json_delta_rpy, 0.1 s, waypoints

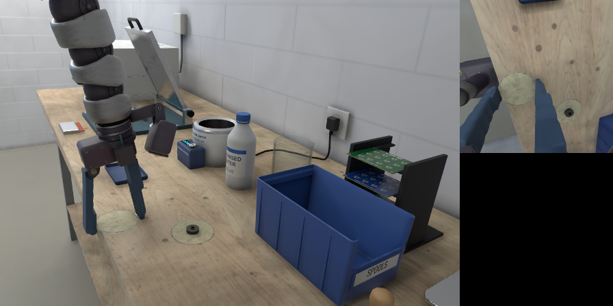R 508 130 12, 17 0 -99, 99 0 17, 85. Camera 321 -526 416, 50 79 -37, 85 -52 4

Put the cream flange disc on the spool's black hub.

{"arm": {"position": {"x": 0.5, "y": 0.6, "z": -0.8}, "rotation": {"roll": -0.2, "pitch": 0.4, "yaw": 0.1}, "grip": 0.69}}
